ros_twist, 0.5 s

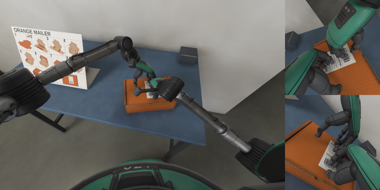R 428 -95 97, 6 0 -100, 100 3 6, 12, tips 16 35 124, 21 60 125, 4 63 125, -12 63 121, -27 65 109. L 489 -47 113, -14 14 -98, -14 98 16, 62, tips 15 -10 124, 21 -83 125, 3 -92 127, -13 -84 122, -27 -83 111. Base. Head -5 50. Camera 105 -7 549, 59 -6 -81, -9 -100 1

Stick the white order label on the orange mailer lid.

right_twist: {linear: {x: 0.000, y: 0.000, z: -0.001}, angular: {x: 0.00, y: 0.00, z: 0.00}}
right_gripper: {position: 0.021}
right_thumb: {thumb_x: -0.001, thumb_y: -0.008, thumb_z: 0.001}
right_index: {index_x: 0.002, index_y: 0.004, index_z: 0.000}
right_middle: {middle_x: 0.000, middle_y: 0.000, middle_z: 0.000}
right_ring: {ring_x: 0.000, ring_y: 0.000, ring_z: 0.000}
right_little: {little_x: 0.000, little_y: 0.000, little_z: 0.000}
left_twist: {linear: {x: -0.014, y: -0.002, z: -0.025}, angular: {x: 0.00, y: 0.00, z: 0.00}}
left_gripper: {position: 0.058}
left_thumb: {thumb_x: 0.000, thumb_y: 0.000, thumb_z: 0.000}
left_index: {index_x: 0.000, index_y: 0.000, index_z: 0.000}
left_middle: {middle_x: 0.003, middle_y: 0.014, middle_z: -0.002}
left_ring: {ring_x: 0.000, ring_y: 0.000, ring_z: 0.000}
left_little: {little_x: 0.000, little_y: 0.000, little_z: 0.000}
cmd_vel: {linear: {x: 0.000, y: 0.000}, angular: {z: 0.000}}
head: {pan: 0.00, tilt: 0.00}
